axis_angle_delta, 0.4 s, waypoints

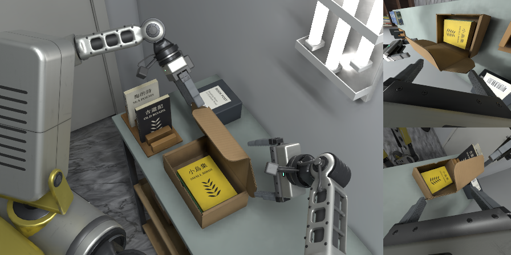R 438 -251 207, 6 75 -66, 53 54 66, 109. L 520 -8 215, -15 -71 -69, 43 58 -69, 110. Base. Camera -115 -482 1073, 50 38 -77, 59 -81 -1

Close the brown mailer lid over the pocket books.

right position: -0.5 2.8 -0.7; rotation: 0.41 0.91 0.01 12.6
left position: -3.1 -1.2 -0.1; rotation: 0.44 0.90 0.01 4.7
base: 0.0 0.0 0.0
